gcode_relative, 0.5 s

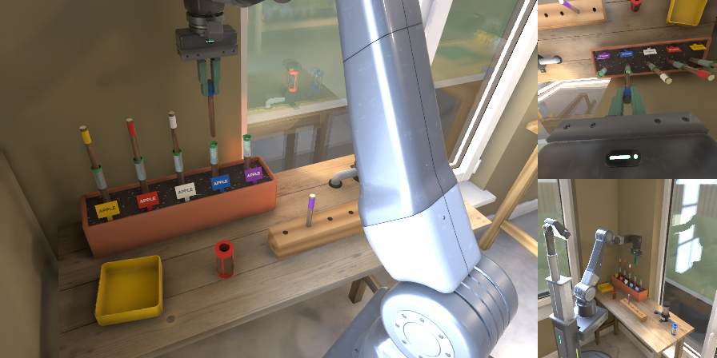R 635 -119 335, 0 0 -100, 40 92 0, 12. Base. Camera 65 338 684, 51 -59 -63, -73 -68 4

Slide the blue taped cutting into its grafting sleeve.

G91 G1 X0.4 Y0.8 Z-13.6 A0.0 B0.0 C0.0 S10.3
